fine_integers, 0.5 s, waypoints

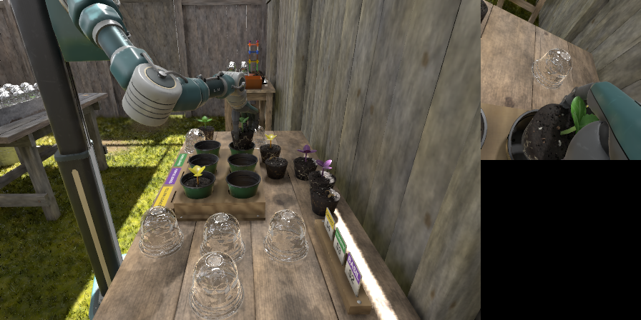R 476 -128 142, 1 1 -100, 71 71 2, 70, tips 15 6 125, 21 90 125, 4 90 126, -12 85 122, -27 87 109. Base. Camera 153 -1007 470, 31 85 -43, 94 -34 -1
47578,-12841,14195,12052,29003,254,6957,1536,562,12456,2104,9040,12533,411,8999,12554,-1250,8536,12174,-2730,8703,10896,0,0,0

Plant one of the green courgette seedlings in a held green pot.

47656,-12795,10629,12054,28986,276,7653,1527,199,12450,2108,9476,12532,409,9432,12556,-1250,8847,12174,-2730,9003,10896,2,-1,-3
